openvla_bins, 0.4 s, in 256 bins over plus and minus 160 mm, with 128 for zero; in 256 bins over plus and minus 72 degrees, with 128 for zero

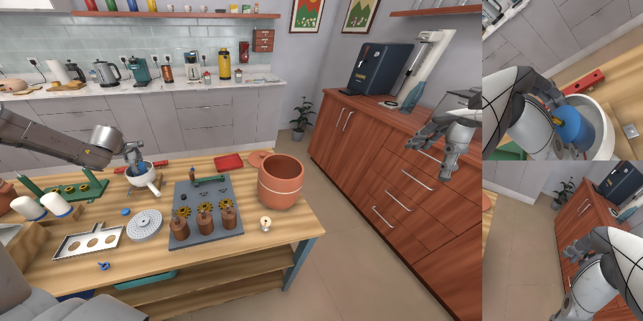R 435 -6 392, 0 79 62, 31 -59 75, 104, tips 9 -10 133, 25 112 135, 7 113 135, -11 113 131. L -461 25 746, 0 79 62, 38 57 -73, 52, tips 13 -16 134, 26 -84 136, 7 -85 135, -11 -44 71. Base. Head 18 38. Camera 611, 0 -79 -62

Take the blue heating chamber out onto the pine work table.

128 128 128 128 128 128 255 128 128 128 128 128 128 128 128 128 128 128 128 128 113 116 128 128 128 87 129 122 126 128 133 127 128 133 127 128 128 126 128 128 128 128 128
